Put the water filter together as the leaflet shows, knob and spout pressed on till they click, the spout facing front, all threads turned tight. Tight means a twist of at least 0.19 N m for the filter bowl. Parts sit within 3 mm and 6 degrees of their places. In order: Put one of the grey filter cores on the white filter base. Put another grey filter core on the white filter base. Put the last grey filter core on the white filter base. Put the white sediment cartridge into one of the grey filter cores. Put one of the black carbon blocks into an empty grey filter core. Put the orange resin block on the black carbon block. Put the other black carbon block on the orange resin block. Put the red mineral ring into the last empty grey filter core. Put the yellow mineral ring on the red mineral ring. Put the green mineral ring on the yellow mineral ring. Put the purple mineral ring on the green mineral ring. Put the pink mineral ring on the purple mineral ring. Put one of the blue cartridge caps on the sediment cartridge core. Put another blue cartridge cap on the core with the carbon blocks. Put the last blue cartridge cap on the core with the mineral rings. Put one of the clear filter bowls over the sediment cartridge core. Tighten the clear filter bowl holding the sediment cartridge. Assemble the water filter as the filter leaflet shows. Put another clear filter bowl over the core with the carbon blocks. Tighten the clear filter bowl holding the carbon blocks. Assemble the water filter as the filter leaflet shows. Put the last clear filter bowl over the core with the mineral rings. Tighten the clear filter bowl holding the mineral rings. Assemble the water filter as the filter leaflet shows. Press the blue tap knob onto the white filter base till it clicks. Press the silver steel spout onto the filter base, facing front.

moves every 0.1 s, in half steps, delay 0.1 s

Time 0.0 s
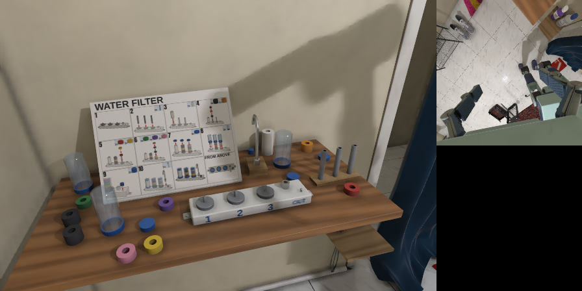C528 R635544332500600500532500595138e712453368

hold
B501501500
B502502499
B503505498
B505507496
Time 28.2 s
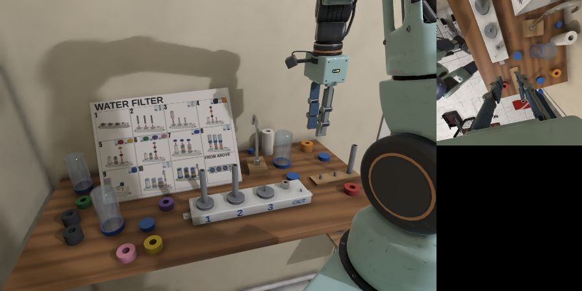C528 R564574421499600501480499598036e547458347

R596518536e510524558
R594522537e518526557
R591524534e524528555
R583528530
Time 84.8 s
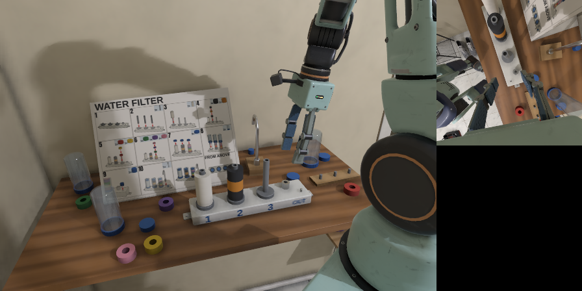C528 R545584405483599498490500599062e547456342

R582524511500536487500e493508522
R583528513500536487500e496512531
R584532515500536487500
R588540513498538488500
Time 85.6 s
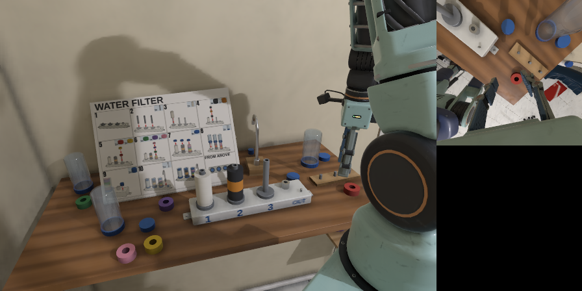C528 R579600410498600500539500592062e546464359

R540534505499508498500
R518516502
hold
hold
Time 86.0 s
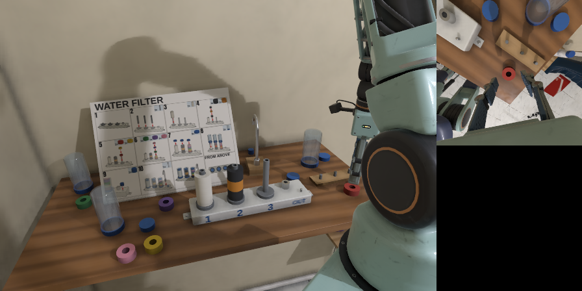C528 R587606411499600500544501590062e549469368

hold
hold
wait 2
R501518497
R501538497
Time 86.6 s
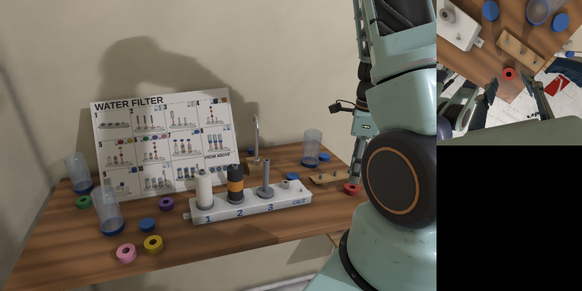C528 R587606411500600500544500590062e550470369

R501546497499500498500
R500544500
R500536500e504520522
R500524500e503514516
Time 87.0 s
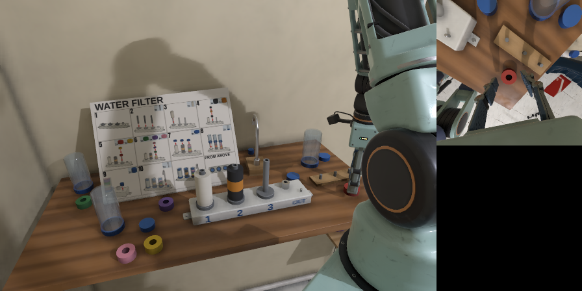C528 R587615411501600499544500590062e551474374

R500512500e503506508
Re503500501
R500500500
hold
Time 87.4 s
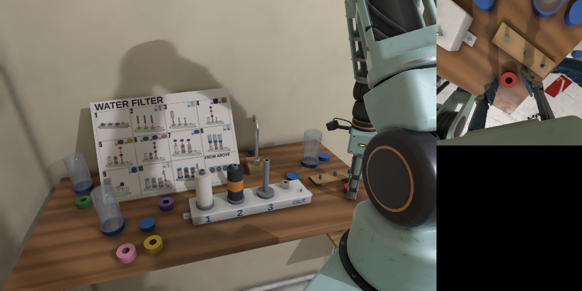C528 R587618411501600500544500590062e552476376

R500500500500500500472
hold
hold
hold
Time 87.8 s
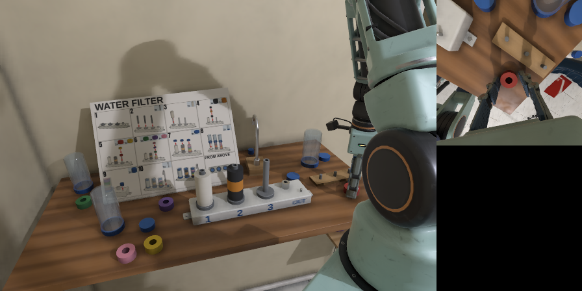C528 R587618411501600500544500590041e552476376

hold
hold
R500500500500500500491
hold
hold
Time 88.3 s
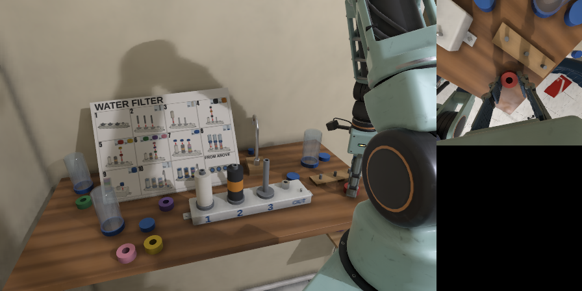C528 R587618411501600500544500590040e552476376

hold
hold
R496480499
R489460498
R465442491500494500500
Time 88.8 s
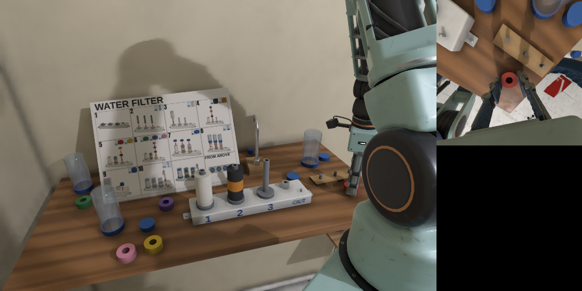C528 R586614410500600500544500590040e550473373

R444434486500484500500
R430434482500476500500
R426436482498472501500
R423438481498468501500e476464426
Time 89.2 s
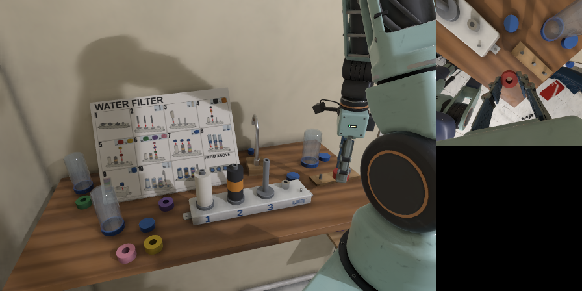C528 R574601408501600501532499595040e545465361

R423444481498466501500
R421446481498466501500
R421450481498466501500
R421454481498466501500
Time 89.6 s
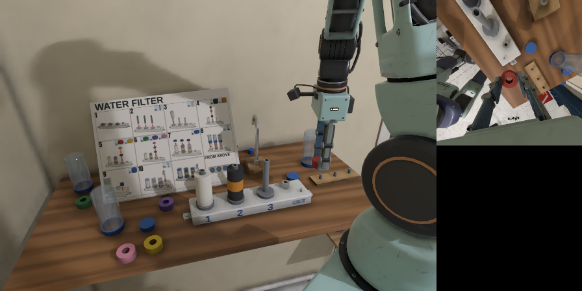C528 R557589404501600501507499600040e542458344

R417458481498466501500
R412464480501466502500
R408470480501468502500
R410482479498474501500
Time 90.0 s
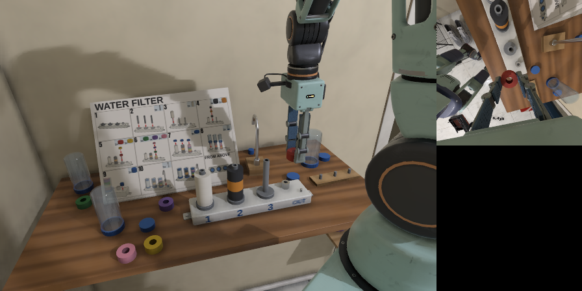C528 R536580399501600501479499598040e545454331

R414494480498478501500
R435502485499486503500
R462506490
R483506495
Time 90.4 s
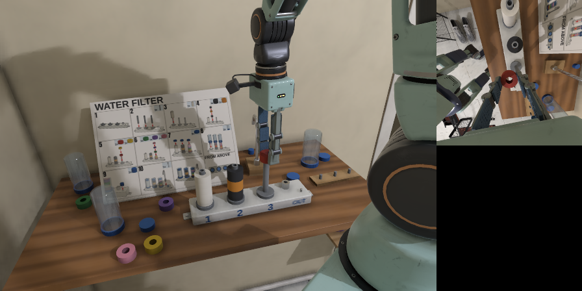C528 R522579395500600500468500595040e542454330

R495502498500500500500
hold
hold
R501500502
hold
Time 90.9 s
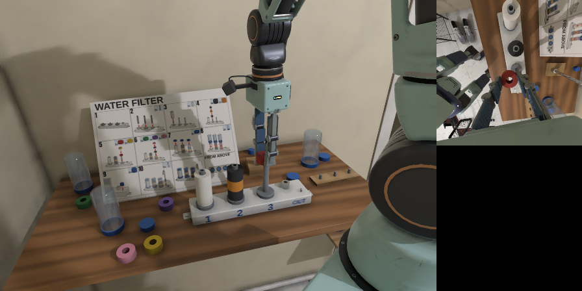C528 R521580395500600500468500595040e542454330

hold
hold
hold
R506504523
R514508546
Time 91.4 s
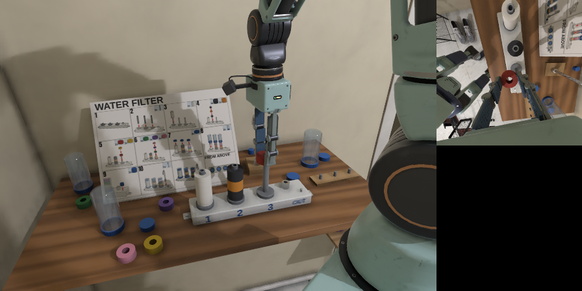C528 R522580397500600500468500595040e541454332

R513510542
R508510523
R503512508
R499516503
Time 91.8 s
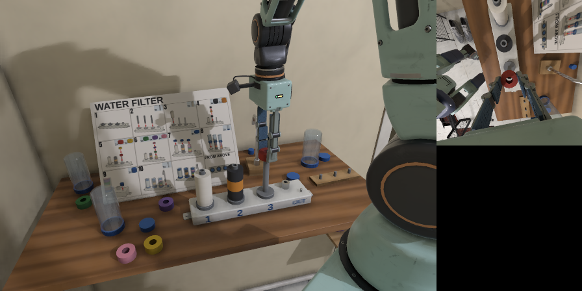C528 R523582403500600500468500595040e537456337

R500516500
R499512498
R500510500
R500510500
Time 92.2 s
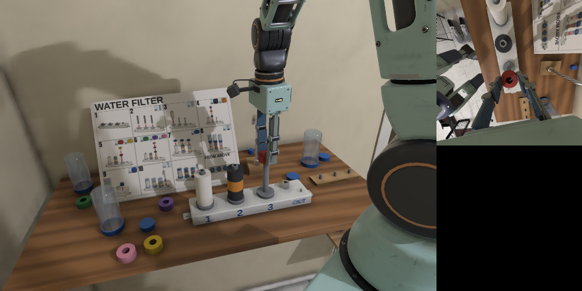C528 R523584403500600500468500595040e536456338

hold
hold
R502500499
R502492499
R500490500
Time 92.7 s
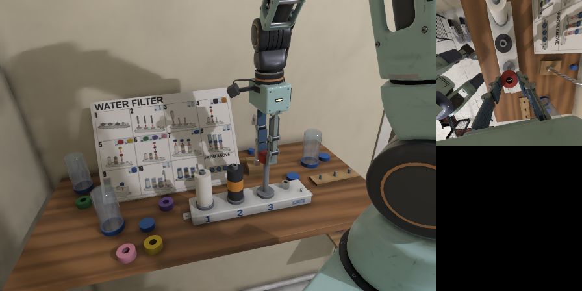C528 R523583403500600500468500595040e537456337

hold
hold
hold
hold
hold
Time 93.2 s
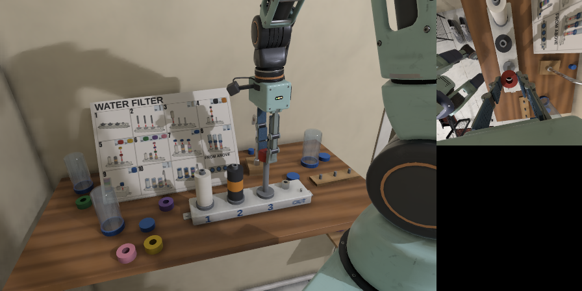C528 R523582403500600500468500595040e537456337

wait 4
R499502498
R499504498
R500508500
R500512500
R500512500
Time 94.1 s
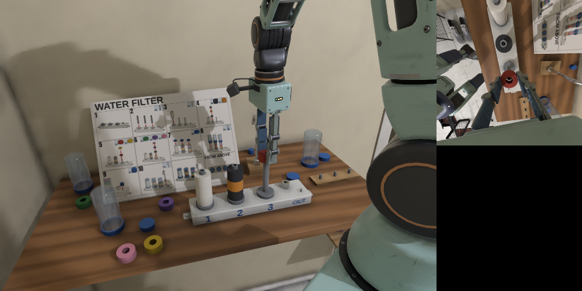C528 R523583403500600500468500595040e537456337

R500508500
hold
hold
hold
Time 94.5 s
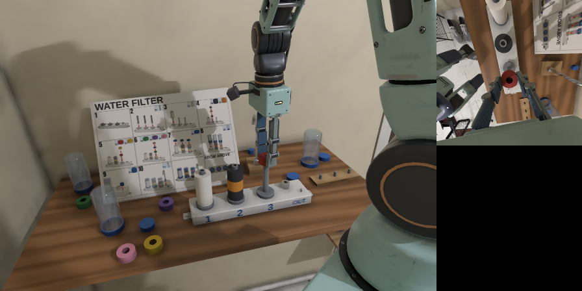C528 R523585403500600500468500595040e536457338

R500518500
R500540500
R501562502e468520535
R500574500e462526543
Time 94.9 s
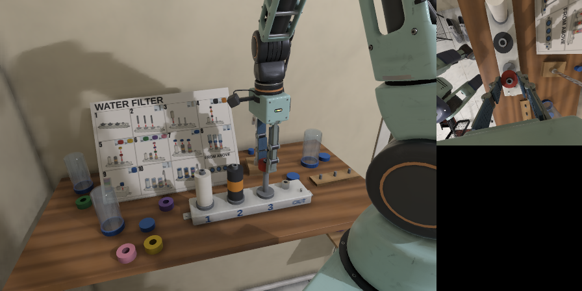C528 R523593403500600500468500595040e532459343

R500576500
R500566500
R500546500
R500526500
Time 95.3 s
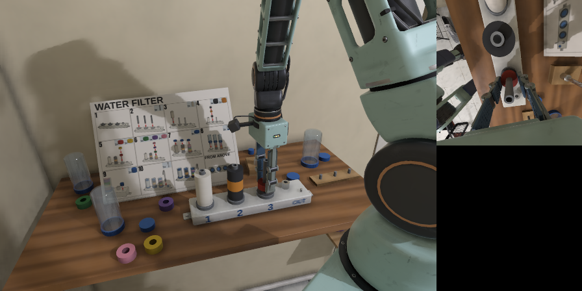C528 R523607403501600500468500595040e526465353

R500510500
hold
R500502500
hold
R500502500500500500522
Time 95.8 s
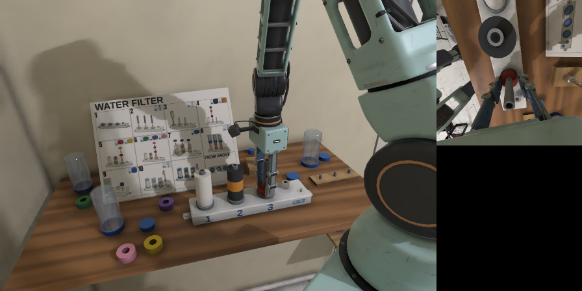C528 R523608403500600500468500595040e526466354

hold
hold
hold
hold
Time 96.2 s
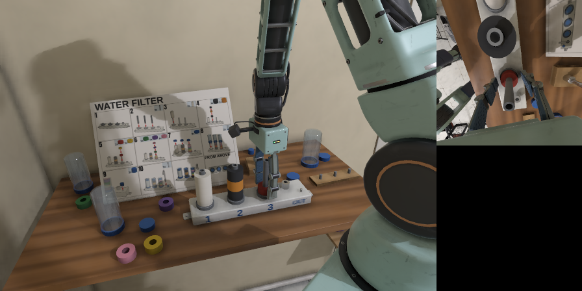C528 R523609403500600500468500595062e526466354

hold
R500478500
R496454499
R485428501500496500500
R470414500500492500500
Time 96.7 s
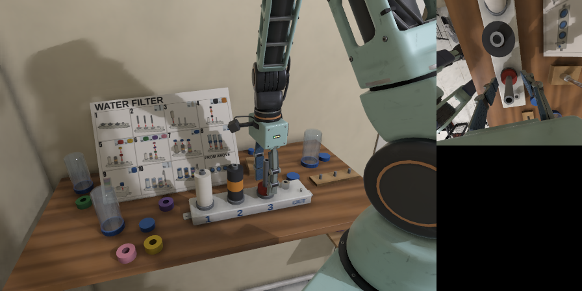C528 R523602403500600500468500595062e529462347

R451414499500490500500
R432426494500486500500
R418442489500484500500
R407456484498484501500
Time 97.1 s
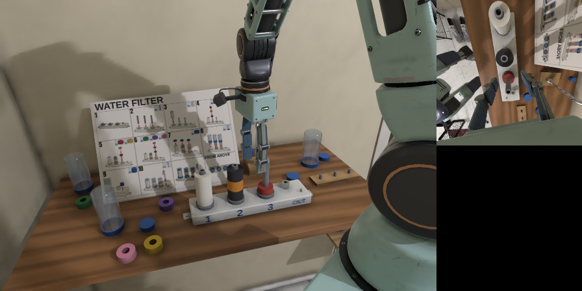C528 R511584402500600501460499591062e532457337

R402472475497482499500
R402484469499482498500e468506488
R404496462500482500500e466508489
R404504458499480503500e467510491
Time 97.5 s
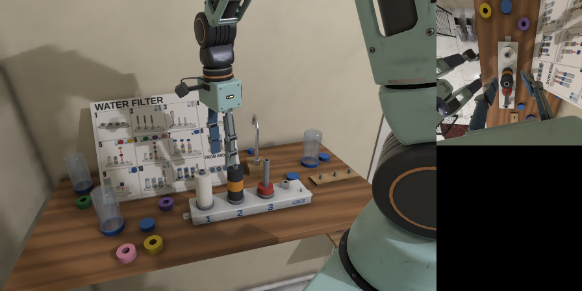C528 R493579397501600500449500586062e528458335

R411516453499480503500
R415526447501482502500
R423538445501482502500
R429548443499482503500
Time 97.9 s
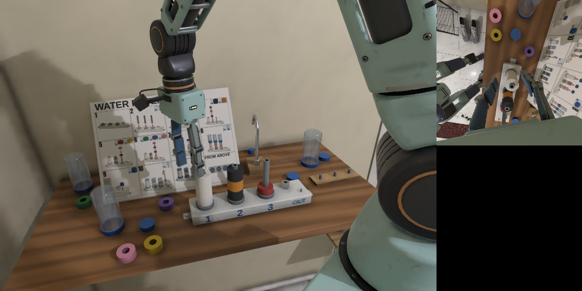C528 R471583386500600501436500577062e518462333

R437558442498484501500
R445562441500486500500
R452566443501488502500
R462564448501490502500
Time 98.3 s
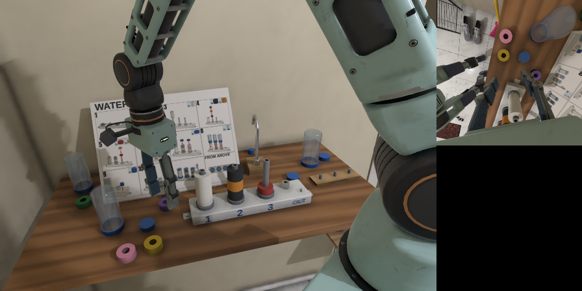C528 R459594374501600500428501570062e510466333

R474552463499494503500
R486534478
R494516489
hold
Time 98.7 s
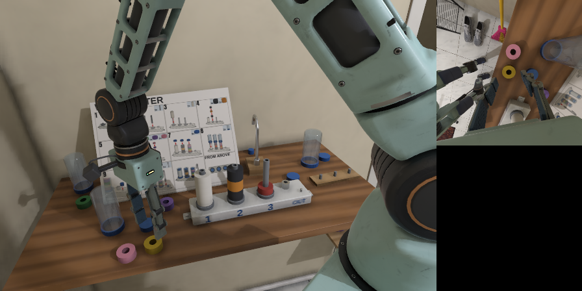C528 R453606366500600500425500566062e502471333

hold
hold
hold
hold
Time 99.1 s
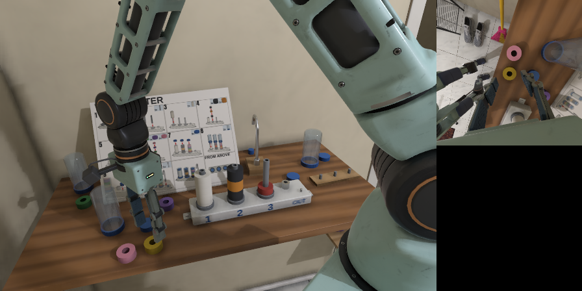C528 R452606365500600500425500566062e502471333

hold
R501518502502498499500
R499538503e473520503
R498548501e469526507
R500544500e474524511
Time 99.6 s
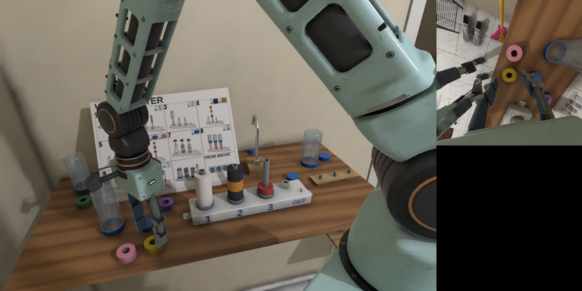C528 R452613366500600500424500566062e498474334

R502536499e483520510
R500526500e487514507
hold
hold
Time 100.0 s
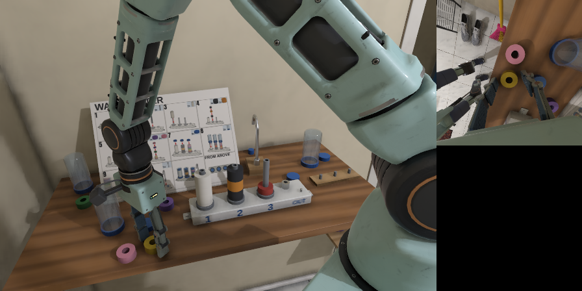C528 R452618366500600501424500566062e495477335

R500500500
hold
R500500500500500500472
hold
hold
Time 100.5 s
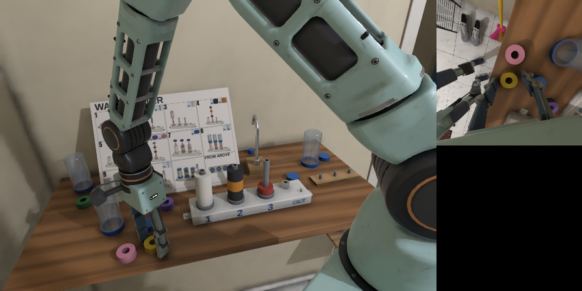C528 R452618366500600501424499566059e495477335

hold
hold
hold
hold
R500500500500500500493
R500500500500500500504
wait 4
R506480500
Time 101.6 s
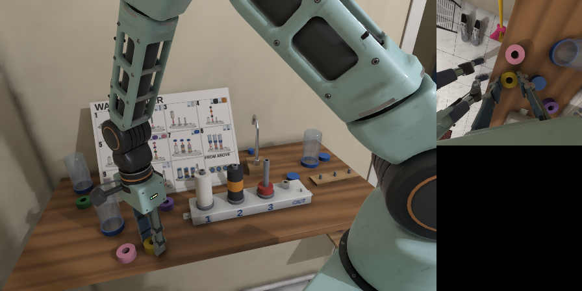C528 R452618366500600501424499566039e495477335

R517458500
R544442499500502500500
R571436502
R583434506499504498500
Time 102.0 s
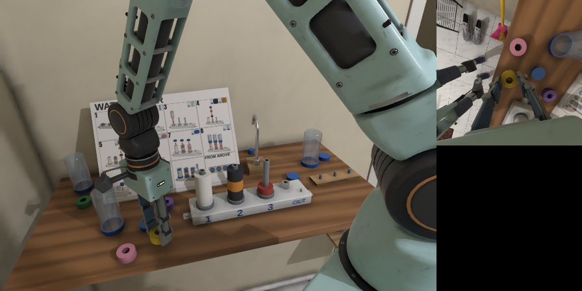C528 R461607366499600501425499566039e506468333

R585434512497506499500
R586438520499506498500
R588442526499504496500
R585444531499506498500
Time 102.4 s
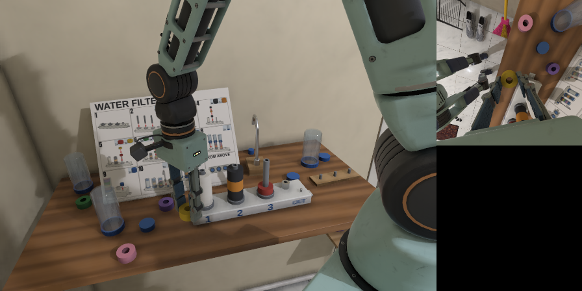C528 R480593370499600500428499569039e524458330

R586446537499506498500
R586452544499506498500
R583456553499506498500
R580464563499506498500
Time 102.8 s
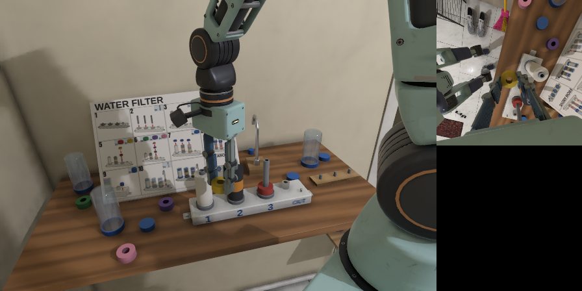C528 R496584377499600500431499572039e536454327

R578472570501506497500
R569486573501504497500
R559496575501502497500
R543504561501502497500
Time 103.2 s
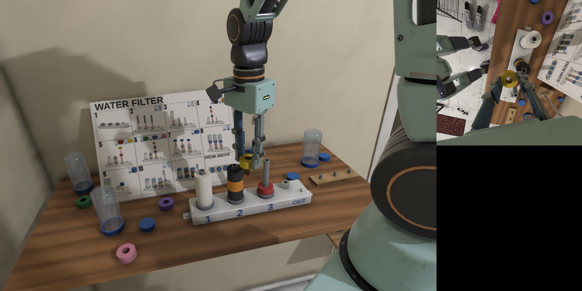C528 R513579395500600500433500574039e540454331

R525508540
R511504519e484504510
hold
R500500500
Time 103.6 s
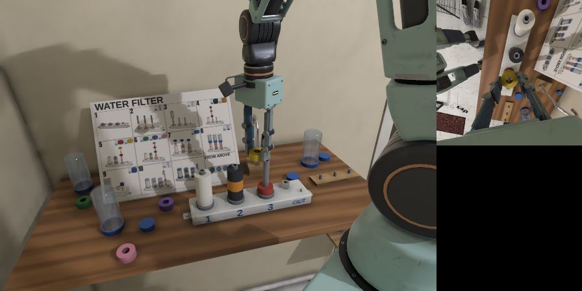C528 R517579400500600500434500575039e537455334

hold
R500500500
hold
hold
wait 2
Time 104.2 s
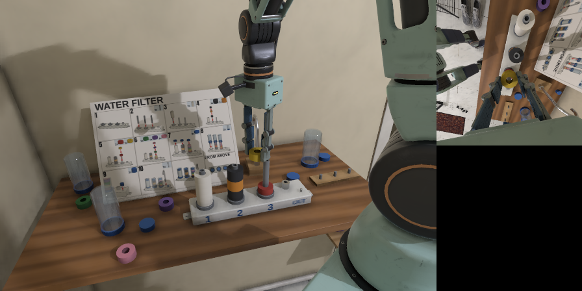C528 R517580400500600500434500575039e538455334

R520504508
R536508517
R533510516
R518510508
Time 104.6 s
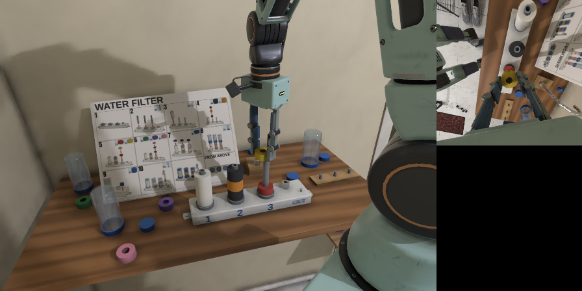C528 R522581402500600500434500575039e538456336

R505512502
R503514501
R500514500
R500512500
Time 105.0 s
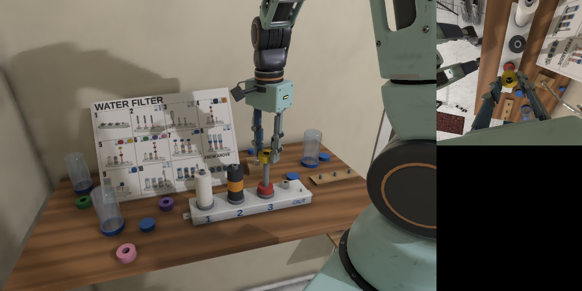C528 R523584403500600500434500575039e536456337

R500508500
hold
hold
hold
R500524500
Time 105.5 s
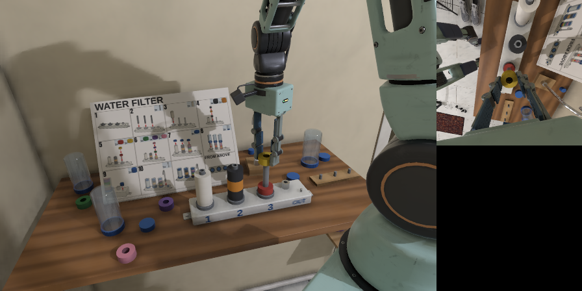C528 R523585403500600500434500575039e536457338

R500552500
R498574501
R500576500
R502560499
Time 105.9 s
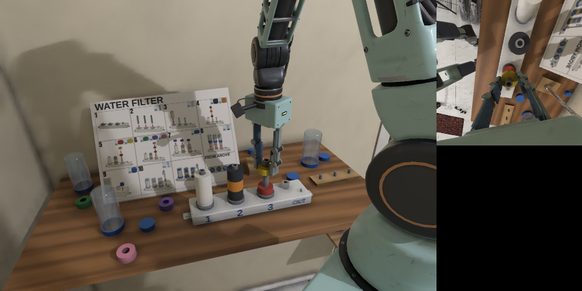C528 R523597403501600500434501575039e530461347

R500536500
R500516500
hold
hold
